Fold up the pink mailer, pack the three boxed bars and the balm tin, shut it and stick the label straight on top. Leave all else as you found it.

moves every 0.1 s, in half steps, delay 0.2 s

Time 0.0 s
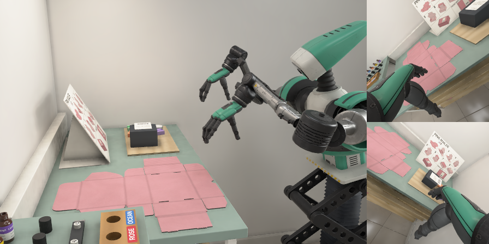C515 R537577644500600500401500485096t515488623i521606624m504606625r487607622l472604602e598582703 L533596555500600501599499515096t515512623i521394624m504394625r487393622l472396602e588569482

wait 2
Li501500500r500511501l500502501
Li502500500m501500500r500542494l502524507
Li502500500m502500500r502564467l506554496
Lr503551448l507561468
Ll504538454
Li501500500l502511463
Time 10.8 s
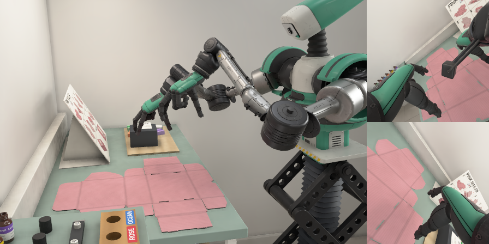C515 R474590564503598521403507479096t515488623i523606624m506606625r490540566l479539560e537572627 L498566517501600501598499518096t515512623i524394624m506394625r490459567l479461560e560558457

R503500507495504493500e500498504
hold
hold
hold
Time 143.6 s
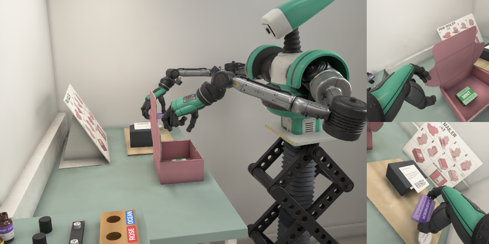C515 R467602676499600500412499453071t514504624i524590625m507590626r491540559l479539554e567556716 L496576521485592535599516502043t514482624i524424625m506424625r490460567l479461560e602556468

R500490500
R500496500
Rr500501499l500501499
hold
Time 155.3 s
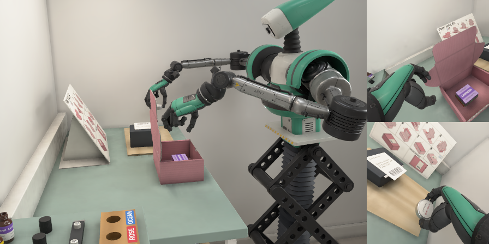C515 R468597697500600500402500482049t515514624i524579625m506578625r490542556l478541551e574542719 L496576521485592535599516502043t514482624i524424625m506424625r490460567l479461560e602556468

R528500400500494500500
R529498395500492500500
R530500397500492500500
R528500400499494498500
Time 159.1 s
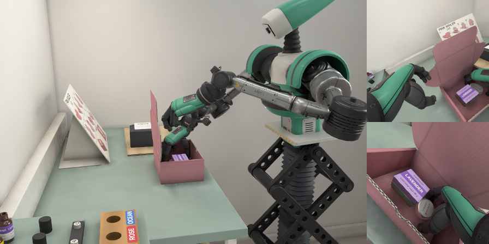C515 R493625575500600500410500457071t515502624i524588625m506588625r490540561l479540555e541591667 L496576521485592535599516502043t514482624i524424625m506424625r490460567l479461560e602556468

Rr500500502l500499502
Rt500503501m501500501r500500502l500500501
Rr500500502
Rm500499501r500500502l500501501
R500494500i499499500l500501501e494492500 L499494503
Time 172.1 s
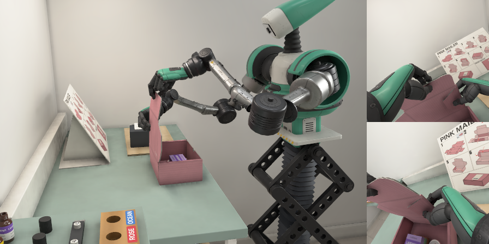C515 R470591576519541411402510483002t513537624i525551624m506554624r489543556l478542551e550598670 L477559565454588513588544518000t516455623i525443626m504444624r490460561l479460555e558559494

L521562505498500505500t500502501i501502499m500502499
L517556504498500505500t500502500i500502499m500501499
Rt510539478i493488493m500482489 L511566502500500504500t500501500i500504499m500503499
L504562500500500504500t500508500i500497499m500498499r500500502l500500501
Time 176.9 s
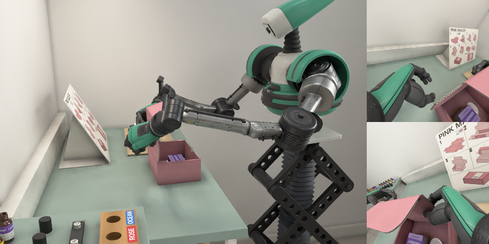C515 R468590576522541411403516483002t513538623i522553624m506556624r489543556l478542551e548596669 L468588515502570571600496501030t515476624i524431625m507431625r491460566l479461560e574567482

hold
R502520499
hold
hold
L500500500
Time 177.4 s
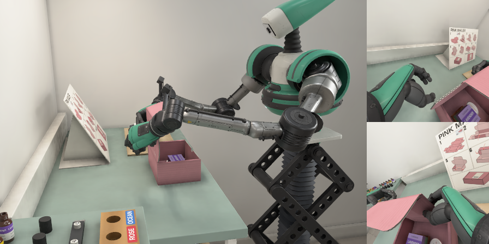C515 R468591576522540411403515483002t515538623i522553624m506555624r489543556l478542551e548596669 L469588515502570571600496501030t515476624i524431625m507431625r491460566l479461560e574567482

R501520497 L520500503505496502500
R501522497 L541502506510494503500
L549504516516490503500
Rt506537479m499483491 L541502525520490501500t500502500i500498500m500499500
L532504533523490500500t500504501
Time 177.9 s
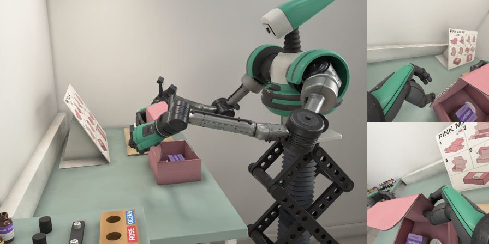C515 R468591576522540411403515483002t515538623i522553624m506555624r489543556l478542551e548597668 L473588516499568573600497504029t515475624i524431625m507431625r491460566l479461560e580569479

R499522498 L520504537524490502500t501506501i500497500m500497500
L510506539524490502500t502510501i500496500m500495500
L503506542522490502500t502508501i500498500m500498500
L498504541520492503500t503509500i500498500m500498500e509510501
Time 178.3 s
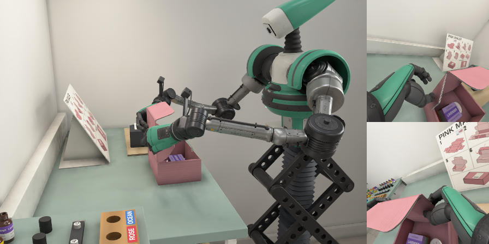C515 R468591576522540411403515483002t514538623i522553624m504556624r489543556l478542551e548597669 L480588522492556582599498511031t513475624i524429625m507429625r491460566l479461560e591571476

L494502541518494502500t502499500i500502500m500503500
L490502536511494500500t501494500i500504500m500505500
L487502533503494501500t501494500m500505500
L485500527500494500500t501495500i500504500m500505500
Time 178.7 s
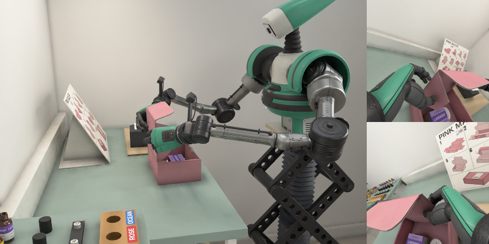C515 R468591576522540411403515483002t514538623i522553624m504556624r489543556l478542551e548597668 L480588531486543589599498517041t514482624i524427625m507427625r491460566l479461560e593573476

L485502523t501500500i500504500m500505500
L486502518500496500500i500504500m500505500
L486502514i500504500m500506500
L487502511i500504500m500506500
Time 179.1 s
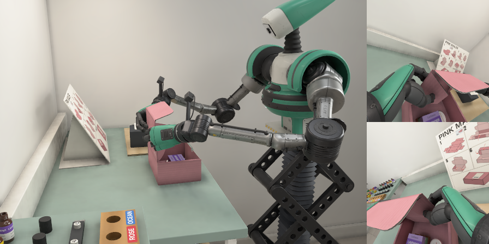C515 R468591576522540411403515483002t514538623i522553624m504556624r489543556l478542551e548597668 L478588536483542589598498520029t514477624i524432625m507433626r491460566l479461560e591574477

L488502509499498498500i500504500m500506500
L489502504i500505500m500501500
L492500501i500505500
L494500500500498500500i500505500
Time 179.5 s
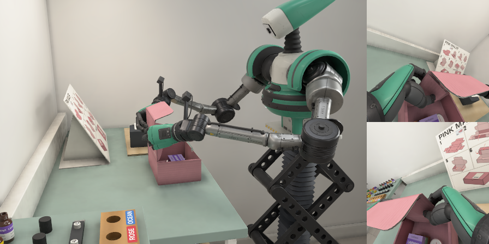C515 R468591576522540411403515483002t514538623i522553624m504556624r489543556l478542551e548597668 L476588539482542589598498521026t514479624i524437625m507440626r491460566l479461560e589574478

L494500500t502490498i499502499m499505498
Lt503479495i498506497m499510496r500500497l500500498
L496500500t504467489i497512494m499515492
Lt504466486i497515493m499516491l501500497
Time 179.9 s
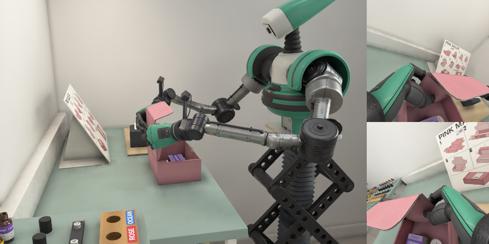C515 R468591576522540411403515483002t514538623i522553624m504556624r489543556l478542551e548597668 L475588539481542589597498522022t514479624i524442625m506440625r491460566l479461560e588574478

Lt502476490i498515493m499516491r500500497l501499497
Lt501484494i499511495m499512493
Lt502480492i498515494m498516492r500500497l500500498
Lt502476489i497516493m498517491r499500497l500500498
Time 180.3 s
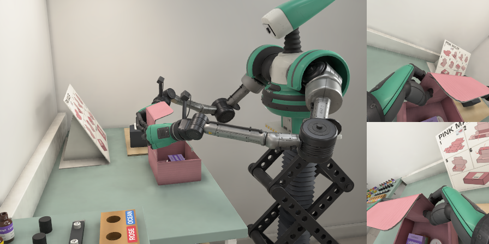C515 R468591576522540411403515483002t514538623i522553624m504556624r489543556l478542551e548597668 L475588539481542589597498522003t516464621i522446623m506446623r491460563l479461557e588574478

Lt503472486i497518492m497519490l500500498
Lt503471486r500499497l500499498
Rt503520492i499491496m501491496 Lt503468485i496519491m497521488l500499498
Rt500501500i500500501m500499500 Lr500499498
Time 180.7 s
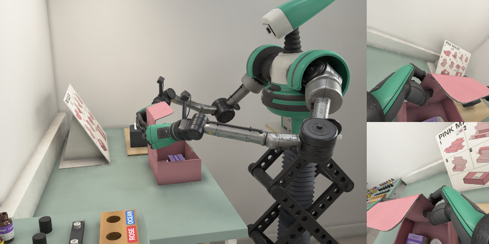C515 R468591576522540411403515483002t514538623i522553624m504556624r489543556l478542551e548597669 L475588539481542589597498522002t516465622i523447624m507447624r490460559l479460554e588574478

Rt500499500i500501500m500501500
Rt499499500i499502500m499502500 Lt503467483i495517491r499499499l500499499
Rt499500499i500502499m499502499 Lt502472488i496513494m499517490
Rt499499499i500503500m499503500 Lt501477491i497511495m499514492r500499499l500499499
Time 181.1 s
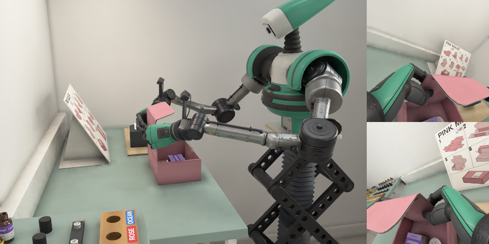C515 R468593576522541411403516483006t515535624i523554625m504557625r489543556l478542551e548597669 L475588539481542589597498522002t515466623i524449624m506449624r490459557l479459552e588574478

Rt499495499i500507500m501507500r500498504l501498502 Lr500499499
Rt500494500i501507501m502506501r500499503l500499503 Lt502473489i497514493m499517490r500498499
Ri501506501m502503501r500498506l501498506 Lt501477491i497512495m499515491
Rt501498501m502501501l500500504
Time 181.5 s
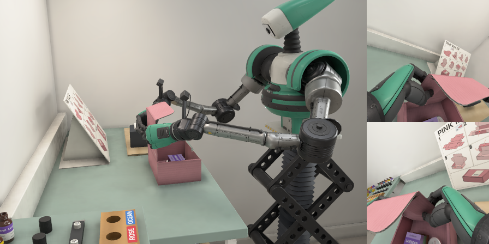C515 R468594576522541412403517483016t514530623i522559625m504562624r490542558l478541552e548597668 L475588539481542589597498522002t515466623i524449624m506448625r490458556l478458551e588574478

R499498509501498508500t502496501i500505500m501503500r500500504 Lt502473488i498514493m499517489
R498492524503492520500i500504500r500500502l500500502 Lt502469486i496515492m499518488
R496488546509490524500t502495500i500506500m500505500r500500502 Lt502470486i495514493
R490484570512492521500r500500502 Lt502469485
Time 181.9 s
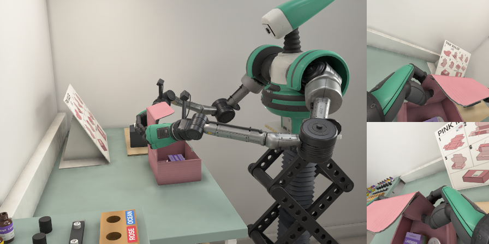C515 R468593576522542412403515483024t514526624i523564625m506565625r490541562l478540557e549597669 L475588539481542589597498522002t515466623i525449624m505449625r490457556l478458551e588574478

R489472573519494512500t500496500i500505500m500505500r500500502l501500501 L503502501499500503500t503465483i495516491m498519487
R494448552527496503500t499498500i500504500m500504500 L507500502499500509500t502468485i493513493m498517488
R499422526533498498500t499497500i500505500m500505500r500499501 L510502503497500514500t502465482i493514492m498519487
R502412510535498497500t499497500i500505500m500505500l500499501 L511504502497500514500i495516491
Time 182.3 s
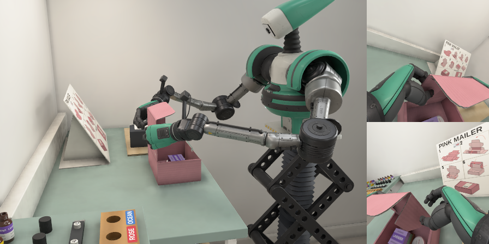C515 R466590589521553417403503478035t516521624i523570625m506570625r490541565l478540558e549594677 L475588539481542588597498522002t516467623i526450624m506449624r490457556l478458551e589574478

R506418500535496496500t500497500i500504500m500505500 L511506502497500514500t503466483i496517491
R512436491535494496500t500497500i500504500m500504500 L511506502497500514500m498520487
R517452483537494495500t500496500i500504500m500504500 L511506502496500512500
R521462475537494495500l501500500 L511506502496500512500
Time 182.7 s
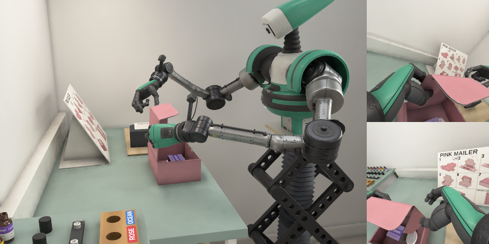C515 R467574593523571433403510477044t515517624i523576625m506576625r490540566l478539559e538581678 L477588540476542588597508522002t515466623i522449624m506449624r490457556l478458551e592575477

R522470468535494496500t500496500i500504500m500504500 L509506501498500511500
R523480464535494496500 L506506500
R521488460536494493500t500497500i500503500m500503500
R519496454536492493500
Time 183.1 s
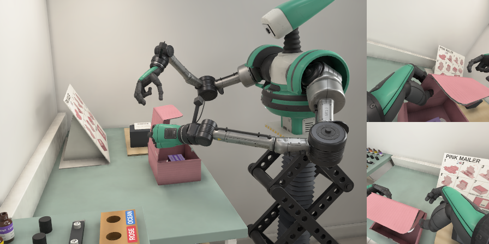C515 R471566589528584454405519477052t515513625i523581625m506581625r490540566l479539560e528569670 L479588540472542587596518522002t515466623i523449624m506449624r490457556l478458551e595577477

R518502446534490494500t500497500i500502500m500502500
R520506439534490494500
R523508430534490494500i500502500m500502500e487446419
R523512419534488494500e494436415
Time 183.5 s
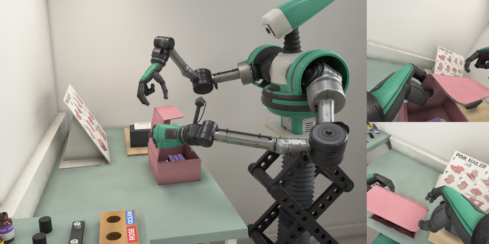C515 R476566581534592479407530478058t515510625i523584625m506584625r490540566l479539560e522559657 L479588540472541587596519522002t515466623i523449624m506449624r490457556l478458551e595577477

R520520411531488497500e500430410
R520530405527490498500e511434404
R516536423521492499500e516454417
R509542460516494496500e513476448 Lt502467484m498520486
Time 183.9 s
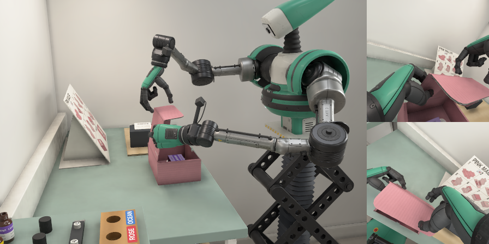C515 R481568566539592505410539479062t515509625i523585625m506585625r490540566l479539560e521546639 L479588540472541587596519522002t515466623i523449624m506449624r490457556l478458551e595577477

R500542489510496492500t500502500i500499500m500499500e508494471 L500504500
R496536500507498491500t501509500i500496500m500496500r500500499l500500499e507498478
R496528500504498499500t501516499i500493500m500493499r500500497l500500498e503500497
R497518499497500516500t501509500i500497500m500497500l500500497e490496531
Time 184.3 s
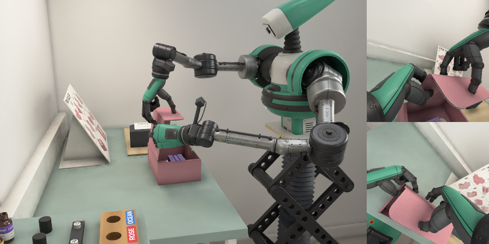C515 R483576556541589519413545480062t515508624i523585625m506585625r490540566l479539560e524539626 L479588540472541587596519522002t515466623i523449624m506449624r490457556l478458551e595577477

R500510500494500519500t500507500i500496500m500497500l500501498e488494543
Rt501506499i500496499m500497500
R500502500499500503500i500496500m500496500r500501499
Rt500506499i500496500m500496500l501500499
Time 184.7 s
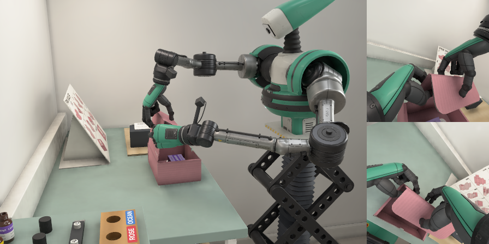C515 R482581556536591519410539480049t515516625i523580625m506580625r490540563l478539557e523538629 L479588540472541587596519522002t515466623i523449624m506449624r490457556l478458551e595577477

Rr500501498
Rr500501498l500500498
Rr500500497
Rt501505500i500498500m500499500r500501498l500501498 L500500500500500500500
hold
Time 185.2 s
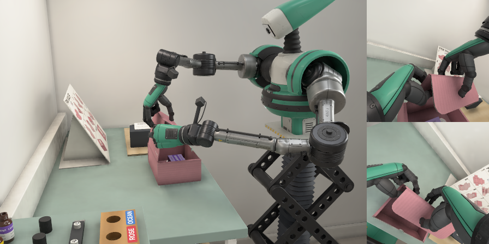C515 R482581556534592519410538480046t515517624i524578625m506577625r490541561l479540555e523538630 L479588540472541587596519522002t515466623i523449624m506449624r490457556l478458551e595577477

Lt501467484
Rr500500499
Rt500503500i500499500 Lt500479492i497510495m499513492
Rt500501500i500499500m500499500r500499500 Lt500496499i500502499m500502499
Rt500499500i500501500m500501500r500500501 Lt500501500i500499500m500499500
Lt500501500i501499500m500499500
Lt500501500i500498500m500498500
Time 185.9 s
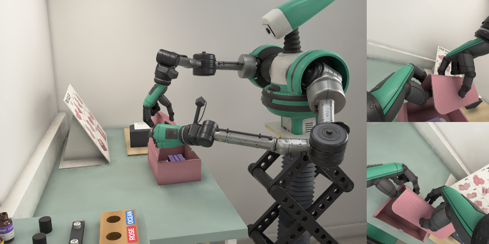C515 R482581556534592519410538480047t515516625i524578626m506577625r490541559l478541553e523538630 L479588540472541587596519522004t515467623i524448624m506448625r490457556l478458551e595577477

R500500500 Lt500502500i500498500m500498500
Lt500505500i501491500m500490500r500502502l500501502
Lt500505500i500491500m500490500r500501504l500501503
Lt500505501i500492501r500502507l501502506
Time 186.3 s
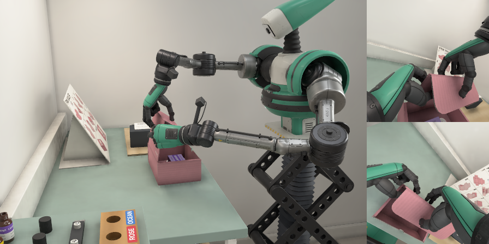C515 R482581556535592519410538480049t515515624i524579626m506578625r490542560l478541553e523538630 L479588540472541587596519522009t515470623i524446624m506446625r490457556l478458551e595577477

Ll500501504
Rt500501500i500499500 L505498485496498500500t500506501i500494501m500494501r500500504l500500503
L521492449487496500500t501505500i500495500r500500502l500500502
L536488420479498501500t501506500i500494500m500495500r500500502
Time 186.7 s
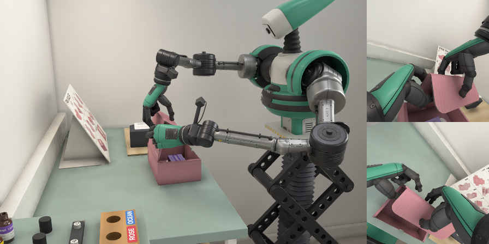C515 R482581556535592519410538480050t515515624i524580626m506579625r490542560l478541553e523538630 L479588540472541587596519522025t514477624i524436625m506436625r490459562l478460556e595577477

Rt501502500 L540490412473502502500t501503500m500497500
R507504502498500507500 L538492419468506501500t500501500i500496500m500496500r500500502l501500501
R521508505497500520500 L539494432466510500500t500497500m500497500r500501501
R533514509492500531500 L542494446465512498500t500498500i500497500m500497500r500501501
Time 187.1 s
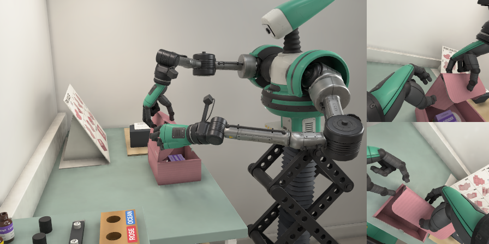C515 R482581556535592519410538480050t515514624i524579626m506579625r490542560l478541553e523538630 L485587526471553580595522520038t515483624i524430625m506430625r490459564l478460558e604570472

R540518510492500535500t501502500 L546496457465514498500m500498500l500501501
R540522510493500537500 L543496471470512499500
R540526509493500537500 L525498486
R538528509492500535500t500502500e498504535 L507500495496502500500
